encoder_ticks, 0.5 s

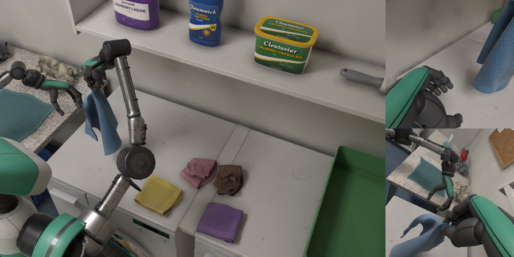R joints 120 12 -48 57 100 -102 -23, 532 -4 1218, 1 4 -100, 17 98 4, 0, tips 20 44 123, 22 59 127, 4 47 123, -13 47 122, -28 49 109. L joints 97 60 -60 98 110 -71 20, 543 159 1045, -23 -46 -86, -88 47 -2, 52, tips 15 -14 124, 21 -80 125, 4 -80 126, -13 -81 122, -27 -83 109. Torso joints 162. Base. Camera -224 -719 2066, 62 30 -72, 44 -90 0
3418,2188,1498,2695,3187,891,1785,0,20,44,123,22,59,127,4,47,123,-13,47,122,-28,49,109,3154,2736,1362,3158,3298,1243,2272,52,15,-14,124,21,-80,125,4,-80,126,-13,-81,122,-27,-83,109,162,0,0,2048

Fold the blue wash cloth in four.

3452,2179,1451,2628,3274,873,1675,0,21,76,105,19,33,115,5,43,120,-13,47,122,-28,49,109,3152,2720,1368,3140,3315,1253,2301,51,15,-14,124,21,-79,125,4,-80,125,-12,-81,122,-27,-82,109,161,0,0,2048
